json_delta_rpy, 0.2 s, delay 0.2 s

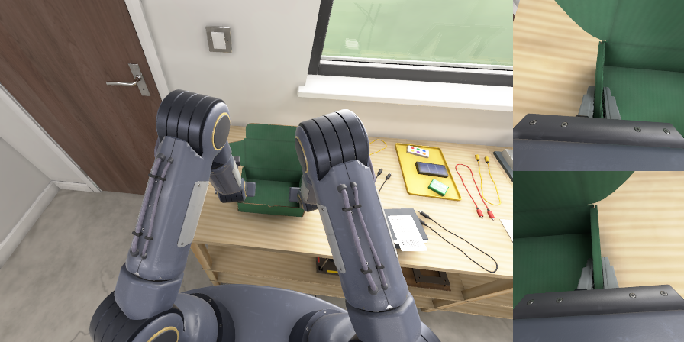R 528 -110 25, 57 1 -82, 2 -100 0, 11. L 528 113 37, 59 0 -81, 1 -100 1, 12. Base. Head 6 52. Camera 46 8 767, 61 6 -79, 11 -99 0

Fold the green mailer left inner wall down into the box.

{"left": {"grip": 0.06}}
